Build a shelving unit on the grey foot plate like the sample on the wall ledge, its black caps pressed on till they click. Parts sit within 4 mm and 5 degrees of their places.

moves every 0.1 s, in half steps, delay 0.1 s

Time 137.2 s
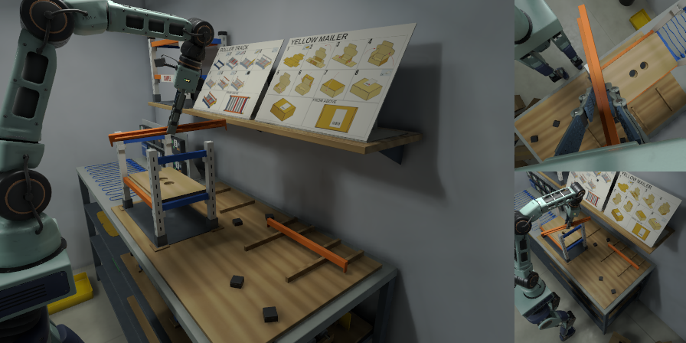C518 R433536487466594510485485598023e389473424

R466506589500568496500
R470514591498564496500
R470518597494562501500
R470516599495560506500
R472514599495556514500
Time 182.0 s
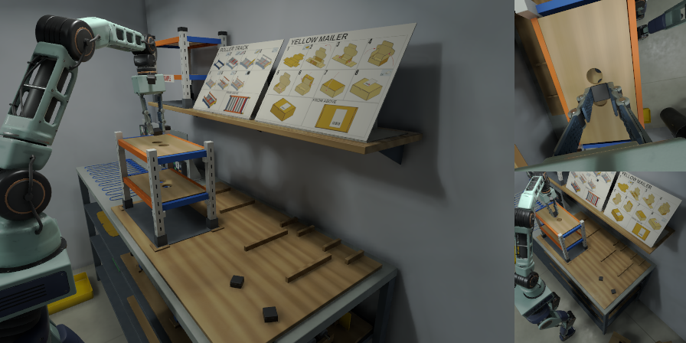C518 R405546529508600499435505424030e391481442

R424502549497432494500
R422500547497434494500
R421496543497432492500
R423492541499432490500
R421488539499430488500
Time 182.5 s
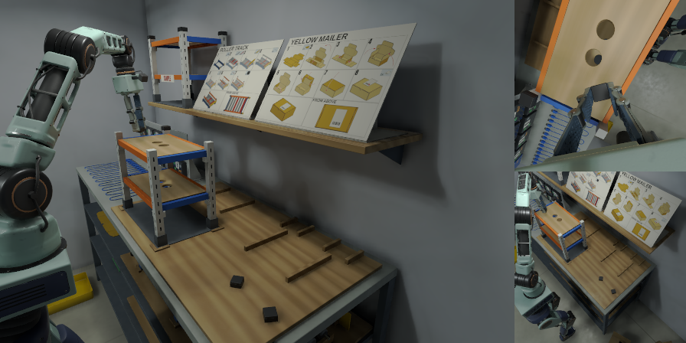C518 R383545542515599503495504400030e384487453

R425484537499432484500
R425482535500432482500
R427482532503434484500
R434488528505440486500
R458512520503460490500
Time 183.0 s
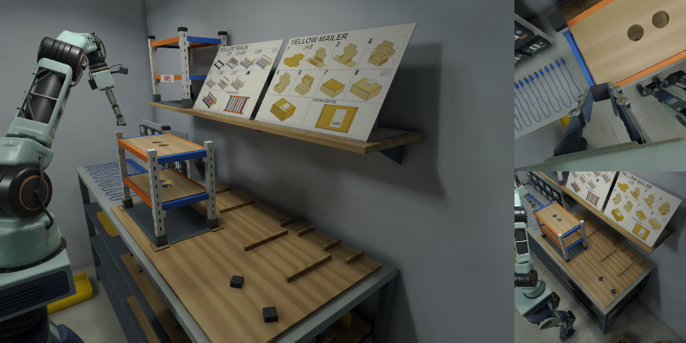C518 R365541550524596514550500413030e375491458

R479534510504480496500
R494528505
R500508500
R500500500500500500500
hold
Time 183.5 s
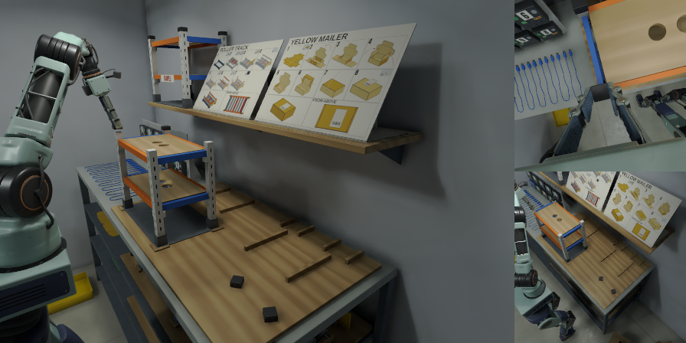C518 R361546552525595519562500421030e374490457

R500502500
R500512500
R500522502
R500524502
R500520500
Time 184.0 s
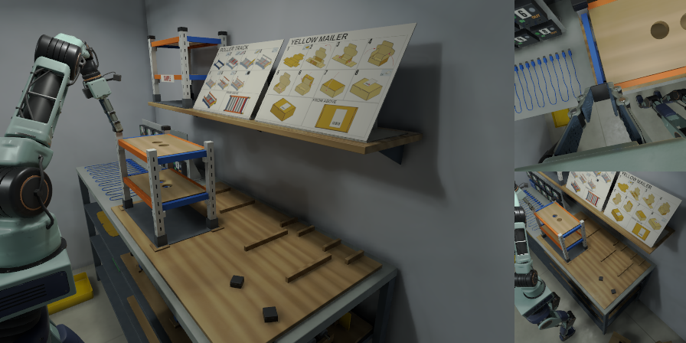C518 R361549552525595519562500421030e374490457

R500520500
R500518500
hold
hold
R498506504
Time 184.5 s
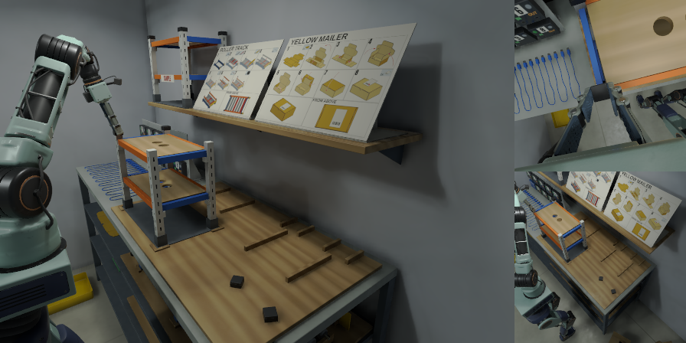C518 R361552552525595519562500421030e375490457

R498502502
R500502502
hold
hold
R498502502500500500510
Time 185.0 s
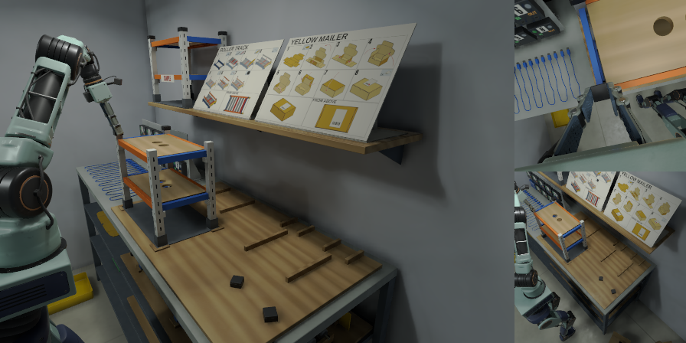C518 R361552552525595519562500421030e375490457

R498502502500500500506
hold
hold
R500494498500500500509
R499476492
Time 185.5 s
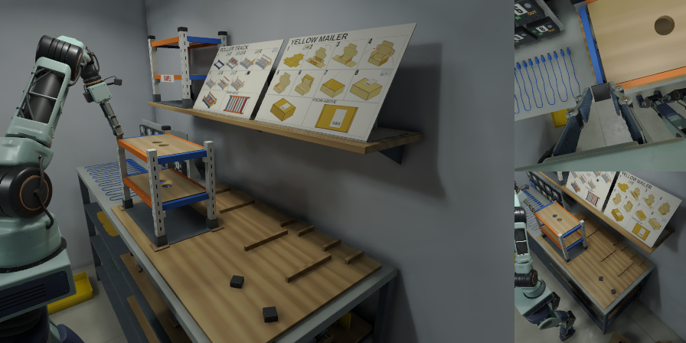C518 R360552552525595519562499421037e375490457

R504456480500502500515
R538460457498510502500
R577476435496518504500
R602488423495520506500
R605490419493520507500
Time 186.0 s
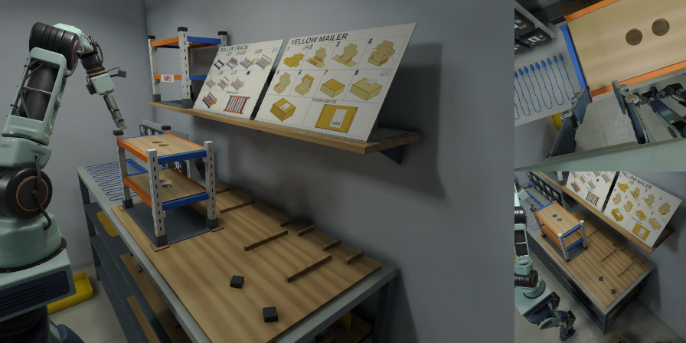C518 R375544539524596514553500415052e381481445

R602494421493518507500
R604500421493518509500
R601502417493516509500
R599504417493514509500
R601508413495514508500
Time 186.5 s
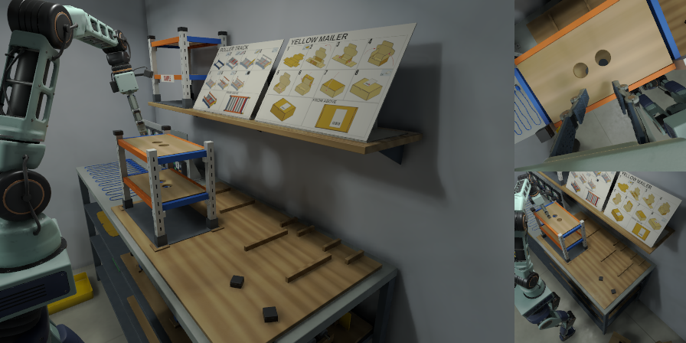C518 R402544517517598506539498408052e386473425

R597508413495514508500
R594508409495514506500
R592508408496514504500
R588510404496516502500
R586514402496516502500
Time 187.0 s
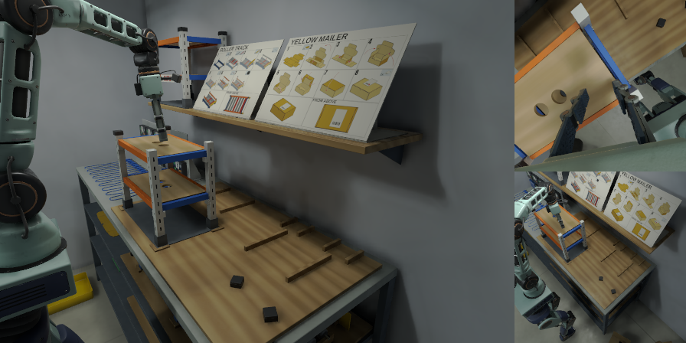C518 R426546494512599502528498404052e385470414

R586524404498516502500
R582538409500516502500
R579558411500518502500
R571574420500518502500
R564590430500516502500
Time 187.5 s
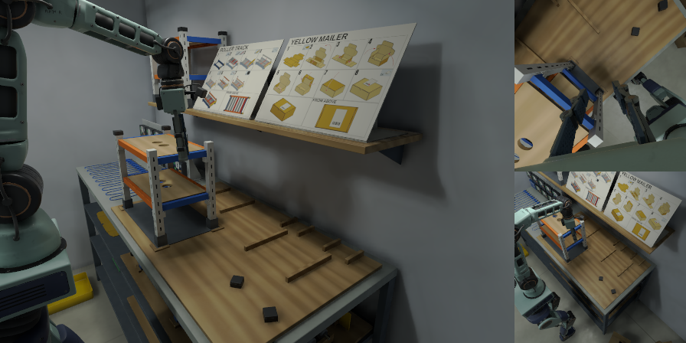C518 R450559467508600500511499401052e384469406

R557600441500516504500
R553604445502516504500
R553606445502514502500
R552596447502514502500
R551592445502514502500
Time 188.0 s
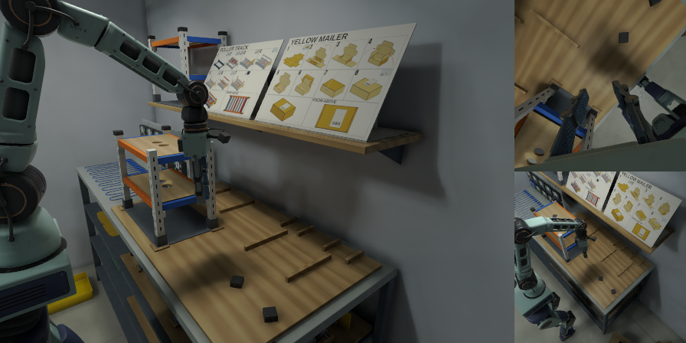C518 R463584453504600501498501400052e395471409

R550588447500512502500
R550586447500512502500
R552580447500512500500
R550574447498512500500
R548572448498510502500
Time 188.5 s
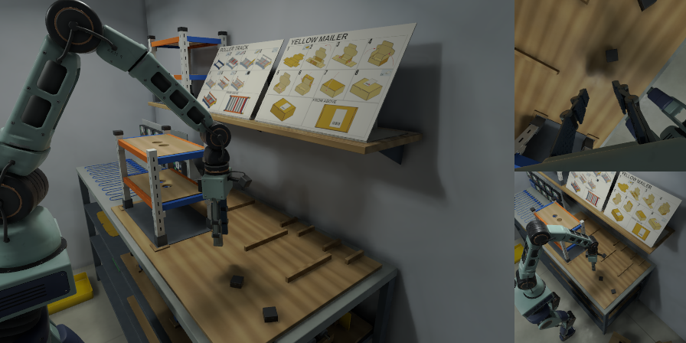C518 R478610437501600501485501401052e418480411

R548568452498510502500
R540558456500510500500
R527540470500506500500
R517522482
hold
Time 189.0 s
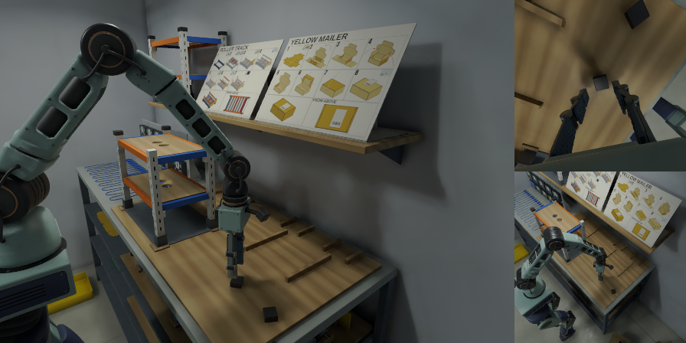C518 R487623427499600500478500402052e431489410

hold
hold
hold
hold
R498518500500502500500
R498538500e517518513
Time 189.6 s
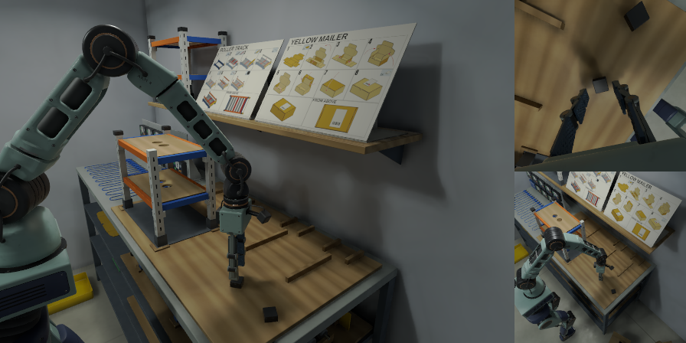C518 R488623427500600500478500402052e431490410

R500546500
R500540500
R500524500
hold
hold
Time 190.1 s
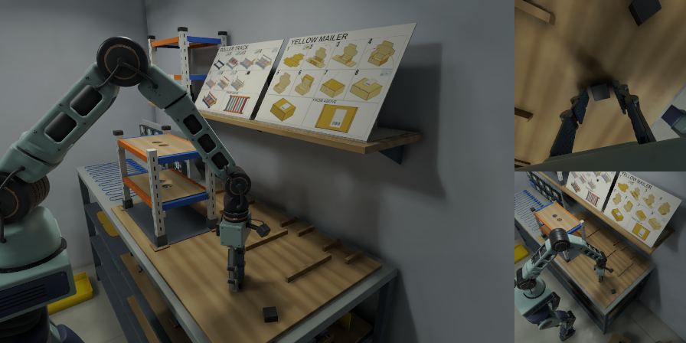C518 R487633427499600500478500403052e435494412

R500498500500500498468
hold
R500500500500500500500
hold
hold
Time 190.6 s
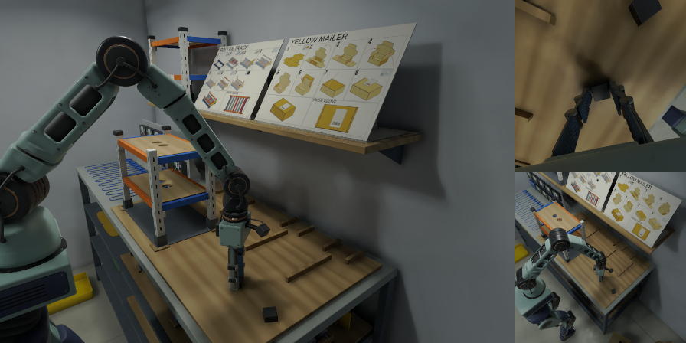C518 R487632427500600500478500403031e435494412

hold
hold
hold
R495476512500504500500
R489450531500508500500
